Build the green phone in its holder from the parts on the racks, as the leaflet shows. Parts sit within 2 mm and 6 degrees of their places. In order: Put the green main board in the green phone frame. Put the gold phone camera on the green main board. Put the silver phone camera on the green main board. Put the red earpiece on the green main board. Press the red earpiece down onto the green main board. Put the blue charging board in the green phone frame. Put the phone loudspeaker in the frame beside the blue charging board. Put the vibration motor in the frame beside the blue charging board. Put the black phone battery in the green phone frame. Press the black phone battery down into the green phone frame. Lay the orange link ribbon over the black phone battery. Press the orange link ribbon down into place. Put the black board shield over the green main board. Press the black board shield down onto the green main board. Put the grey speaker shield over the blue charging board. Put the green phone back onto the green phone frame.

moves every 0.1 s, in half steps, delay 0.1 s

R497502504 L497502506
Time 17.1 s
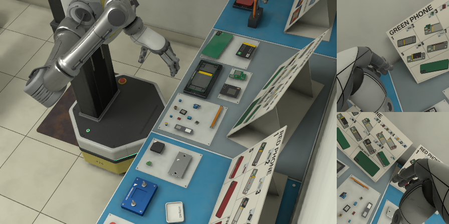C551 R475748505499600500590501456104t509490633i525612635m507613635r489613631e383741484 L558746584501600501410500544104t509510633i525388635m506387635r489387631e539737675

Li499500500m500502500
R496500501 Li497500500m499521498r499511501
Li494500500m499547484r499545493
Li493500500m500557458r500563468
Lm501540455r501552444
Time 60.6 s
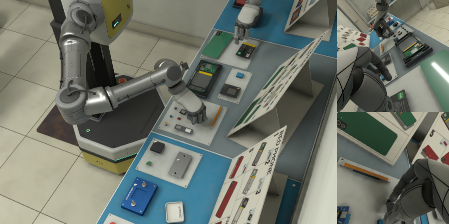C551 R503817498503600498570496429000t518541623i519560625m507547573r489545565e400762482 L555807592491598481543521588028t515480622i517418624m507453581r489457572e537783703

R499490506
R499488510
R501488518500496500500
R504488529502494502500
R506490541504492503500e548526507
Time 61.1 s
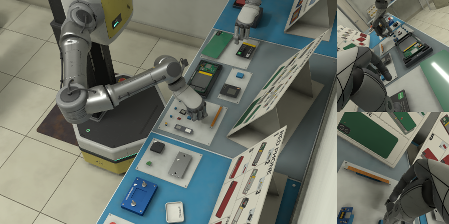C551 R504815501503600498572497430000t518541623i519560625m507547573r489545565e401761482 L555807592491598481543521588028t515480622i517418624m507453581r489457572e537783703

R509492552505490505500
R508494558505490505500
R508496558505490505500
R508498558505490505500
R508498558505490505500
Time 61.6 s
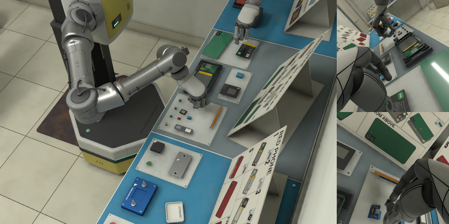C551 R506813515498600503578503437000t518541623i519560625m507547573r489545565e409763483 L555807592491598481543521588028t515480622i517418624m507453581r489457572e537782703

R508498558505488505500
R508500558505488505500
R510500558505490505500
R510500558505490505500
R510500558503490505500
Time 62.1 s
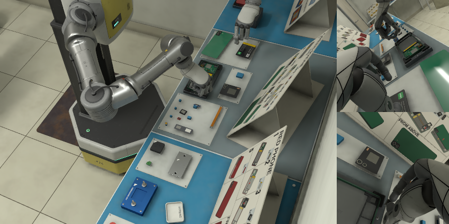C551 R509813531493600507583509445000t518541623i519560625m507547573r489545565e420765485 L555807592491598481543521588028t515480622i517418624m507453581r489457572e537782703

R510500558506490503500
R508500558506490503500
R506500557505488505500
R506500557505488505500
R508500558505490505500
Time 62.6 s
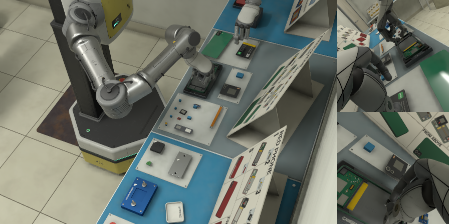C551 R512813546488599510588515455000t518541623i519560625m507547573r489545565e432767490 L555807592491598481543521588028t515480622i517418624m507453581r489457572e537782703

R508500560505490505500
R508502560505490505500
R508504558506490503500
R508504556506490503500t501505498i501496499e544526530
R505504547503490505500
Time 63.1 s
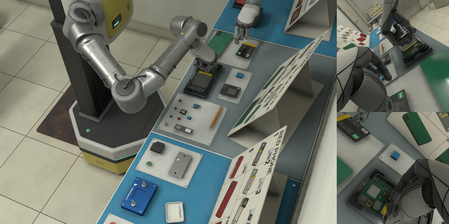C551 R515813562483598513591520464000t518541623i519560625m507547573r489545565e443769496 L555807592491598481543521588028t515480622i517418624m507453581r489457572e537782703

R503504537504492503500
R502504529
R501506522
R499506518
R500506514
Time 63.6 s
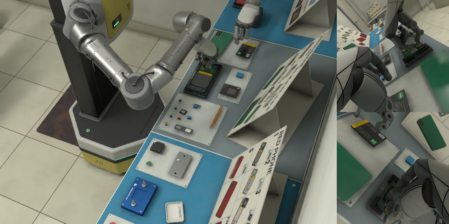C551 R516815570481597514592523469000t518542622i519561626m507547573r489545565e450771500 L555807592491598481543521588028t515480622i517418624m507453581r489457572e537782703

R499504510
R497504506
hold
hold
R496502501496500497500
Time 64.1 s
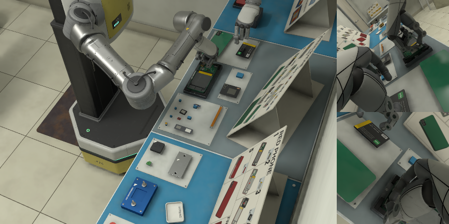C551 R516815572481597514592522469000t518542622i519561626m507547573r489545565e451772502 L555807592491598481543521588028t515480622i517418624m507453581r489457572e537783703

R496502501493502493500
R493502503490502488500
R492502503488502486500
R493502503491500491500
R496504501
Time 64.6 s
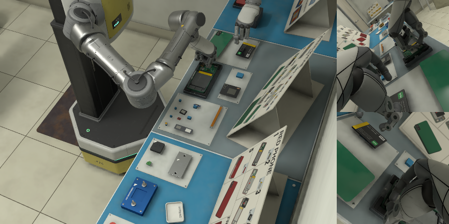C551 R516816571490599507593512466000t518542622i519561626m507547573r489545565e452771502 L555807592491598481543521588028t515480622i517418624m507453581r489457572e537783703

R498504502498500500500
hold
R497502504
hold
hold
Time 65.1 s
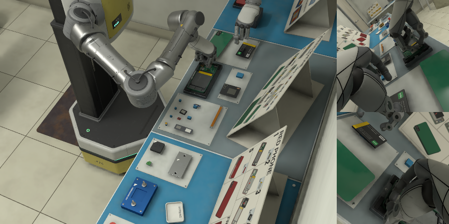C551 R516817571490599505594511466000t518542622i519561626m507547573r489545565e453771502 L555807592491598481543521588028t515480622i517418624m507453581r489457572e537783703

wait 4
R496502501
hold
hold
hold
R495502503i501495497
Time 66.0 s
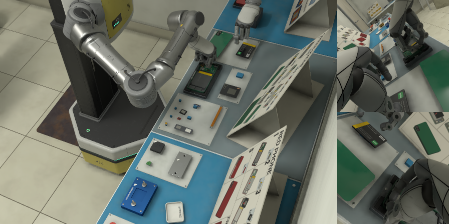C551 R516817571490599505594511466000t518542622i519561626m507547573r489545565e452771502 L555807592491598481543521588028t515480622i517418624m507453581r489457572e537783703

Ri501494496
Ri501495497
Rt501503499
hold
hold
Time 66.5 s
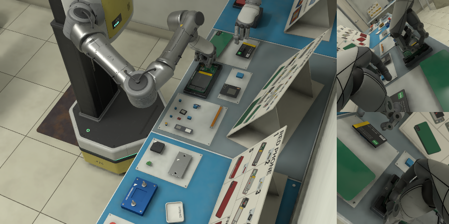C551 R516817571490599505593511466000t518542623i519561625m507547573r489545565e453771502 L555807592491598481543521588028t515480622i517418624m507453581r489457572e537783703

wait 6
R498502502
hold
hold
hold
Rt501502499i500497499
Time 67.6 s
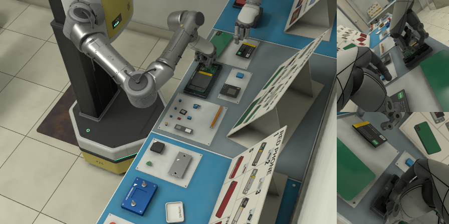C551 R516817571490599505593511466000t518541623i520561625m507547573r489545565e453771502 L555807592491598481543521588028t515480622i517418624m507453581r489457572e537783703

Rt500501500i500500501
Rt500499500i500501500
hold
Rt500498500i500502499
Rt499497500i499503499m500500503r500499503
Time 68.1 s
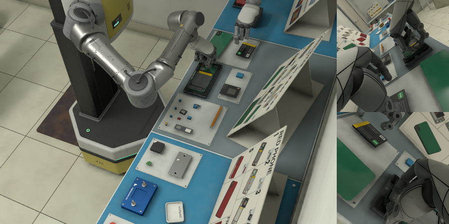C551 R516817571490599505593511466000t518541623i519562625m507547573r489545565e453771502 L555807592491598481543521588028t515480622i517418624m507453581r489457572e537783703

Ri499502499m500500505r500499505
Rm499500505r500499505
hold
Rm500500502r500500502
Ri500499500m500500502
hold
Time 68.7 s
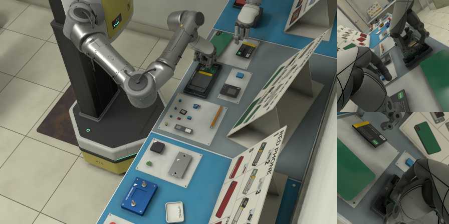C551 R516817571490599505593511466001t518538623i519564624m507547580r489544571e453771502 L555807592491598481543521588028t515480622i517418624m507453581r489457572e537783703

hold
R497496504
R497494504
R493496503
R487498504
R485498506
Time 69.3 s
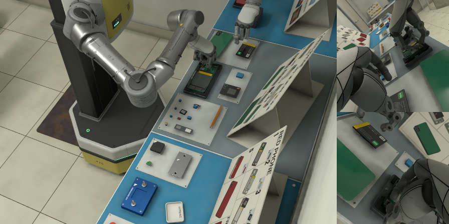C551 R515816572490599505594511466001t518538623i519564624m507547580r489544571e453770502 L555807592491598481543521588028t515480622i517418624m507453581r489457572e537783703

R485500506
R487502504
R491504505
R495504503
R498506502
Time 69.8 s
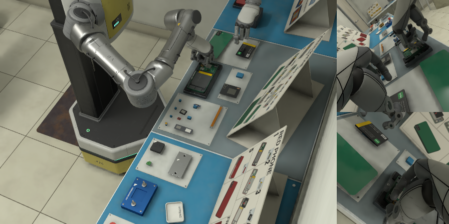C551 R513816573490599505594511466001t518538623i519564624m507547580r489544571e452770502 L555807592491598481543521588028t515480622i517418624m507453581r489457572e537783703

hold
hold
hold
R495496503
R496492501
R496486499e496510499
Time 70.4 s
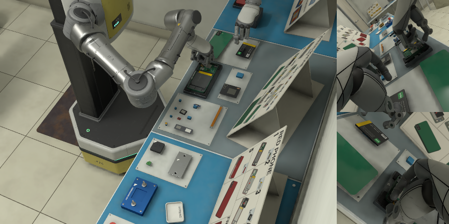C551 R513816573490599505593511466001t518538623i519564624m507547580r489544571e452771502 L555807592491598481543521588028t515480622i517418624m507453581r489457572e537783703

R495482495t500499500i500501500
R490482484500502498500
R486484472
R480486455499504496500
R474488438497506493500
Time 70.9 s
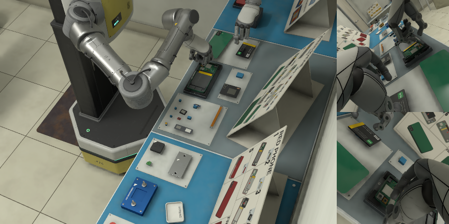C551 R511812567492600505593510465003t517537623i519565624m507547580r489544571e449769499 L555807592491598481543521588028t515480622i517418624m507453581r489457572e537782703

R471492431497506493500
R469498433497506495500
R471500433495506495500
R471500433495506495500
R471500433497504495500
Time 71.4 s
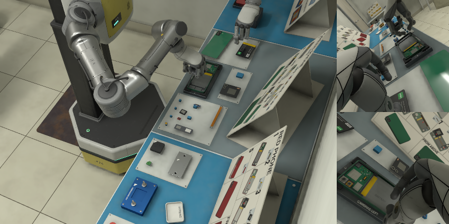C551 R504810548498600502591503460003t517537623i519565624m507547580r489544571e430765489 L555807592491598481543521588028t515480622i517418624m507453581r489457572e537782703

R471500433497504493500
R469500431497506493500e430504482
R469502433497506493500
R473502434497506493500
R473498432497506493500
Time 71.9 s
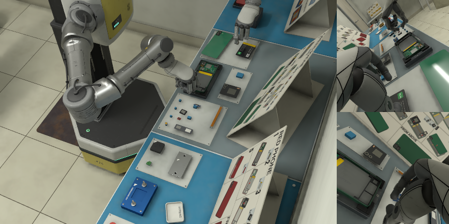C551 R497810529504600499589496455003t517537623i519565624m507547580r489544571e407761482 L555807592491598481543521588028t515480622i517418624m507453581r489457572e537783703

R471502431497506495500
R471504431497506495500
R471512435497506493500
R472520440497506493500
R480526455497504493500
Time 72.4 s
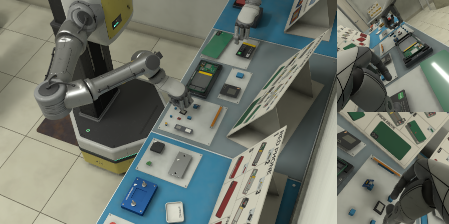C551 R489812510508600496587491451003t517537623i519565624m507547580r489544571e386755482 L555807592491598481543521588028t515480622i517418624m507453581r489457572e537783702

R488530474497504495500
R491530489
R494524497
R498518500
R500512500
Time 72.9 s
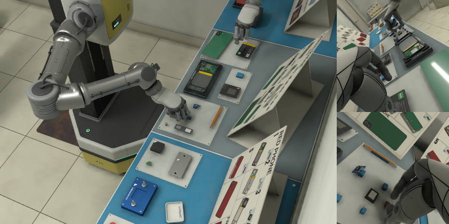C551 R487819504510599494585488449003t517537623i519565624m507547580r489544571e379755483 L555807592491598481543521588028t515480622i517418624m507453581r489457572e537783702

R498510502
Rt500499500
R498508502
hold
R498508502t500498501
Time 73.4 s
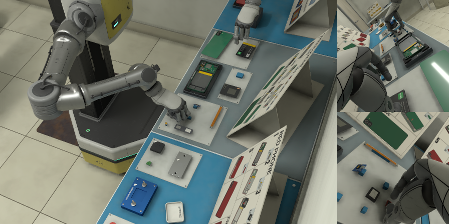C551 R487820504510599494585488449002t518538622i519565624m507547580r489544571e380756483 L555807592491598481543521588028t515480622i517418624m507453581r489457572e537783702

hold
Rt500498501
R498504502t500497501
R498500502500502500500
R497498504502510500500
R497498504502518502500
R499498504501522504500
R501500504503520505500t500499501
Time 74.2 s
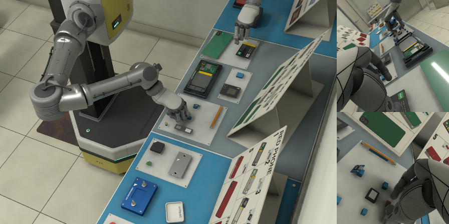C551 R487820504508599494582490443004t517536622i519565624m507547580r489544571e382757482 L555807592491598481543521588028t515480622i517418624m507453581r489457572e537783702

R499504504502512502500t500501500
R499506504
R497506504
R498504502
R498504500t500501500
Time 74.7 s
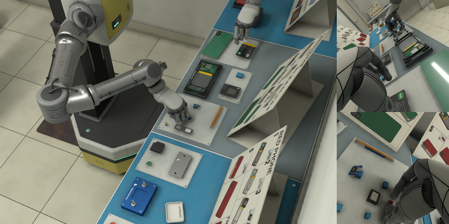C551 R487821505506600495576492435003t517536622i519565624m507547580r489544571e386759482 L555807592491598481543521588028t515480622i517418624m507453581r489457572e537783702

hold
hold
R498502500502500502500
R498504500504500503500
Rt500499500
R498502500
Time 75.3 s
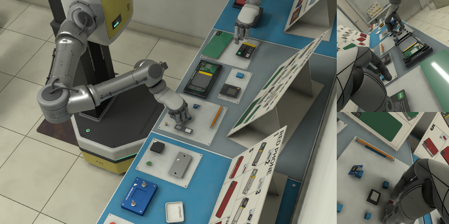C551 R488821505504600496576494435002t517537622i519565624m507547580r489544571e386759482 L555807592491598481543521588028t515480622i517418624m507453581r489457572e537783702

R498502500500500500500
Rt500503501i500496500
Rt501504501i501494500
Rt501505500
Ri501494499
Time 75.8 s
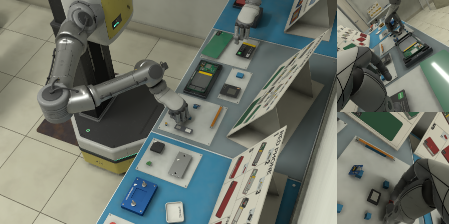C551 R488821505504600497576495435000t518539623i519562624m507547580r489544571e386759482 L555807592491598481543521588028t515480622i517418624m507453581r489457572e537783702

Rt500504499i500496498
Rt501507497i501494496m500500497r500500497
Rt501507497
Ri501494497m500500496r500500497
Rt501506498m500500497r500500497
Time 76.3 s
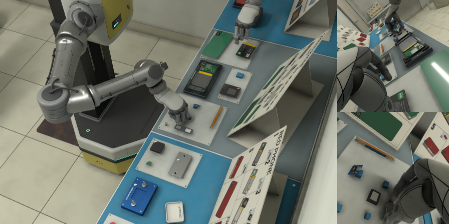C551 R488821505504600497576495435000t518539623i519562624m507547578r489544569e386759482 L555807592491598481543521588028t515480622i517418624m507453581r489457572e537783702

Rt500503499i500497499m500500499r500500499
Rt500500501i501500500m500500502r500500501
Rt500499500i500501500r500500502
hold
Rt500498500i500502500
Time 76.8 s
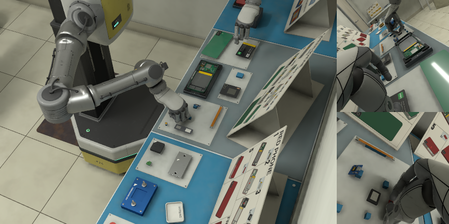C551 R488821505504600497576495435000t518539623i520562624m507547577r489544568e386759482 L555807592491598481543521588028t515480622i517418624m507453581r489457572e537783702

Rt500498500i500502500
Rt500497500
hold
R496500499t500497501
R494498499t500496501
R494498497
R494500497
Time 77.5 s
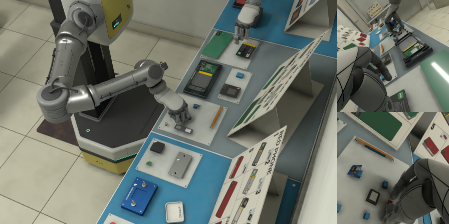C551 R487821504504600497576495435002t518538622i520564625m507547578r489544569e386759482 L555807592491598481543521588028t515480622i517418624m507453581r489457572e537783702

hold
R496504499
hold
Rt500497502
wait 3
R496504499505500507500
R498504498510500512500
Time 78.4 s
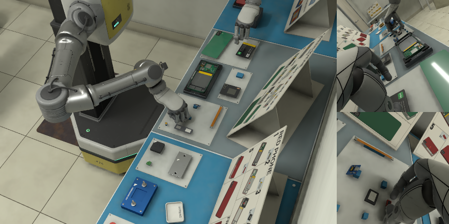C551 R487821504503600497576496435002t517537623i520564625m507547578r489544569e385759482 L555807592491598481543521588028t515480622i517418624m507453581r489457572e537783702

hold
R498504500502500502500
R500502500
R502502498t500498500
R503502496t500499500
